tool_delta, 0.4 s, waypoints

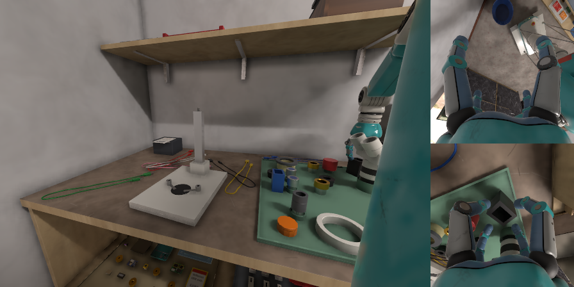R 535 191 555, 0 100 1, 14 1 -99, 56, tips 0 -35 123, 35 0 123, 0 34 123, -35 0 123. L -423 -129 -126, 3 100 -3, 43 2 90, 126, tips 0 73 123, 73 0 123, 0 -73 123, -73 0 123. Base. Head -49 14. Camera 268, 0 25 97, 100 0 0

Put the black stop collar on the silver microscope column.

R500501517499500500490t500504500i495500500m500495500r504500500 L500500500 B500500500 E501500
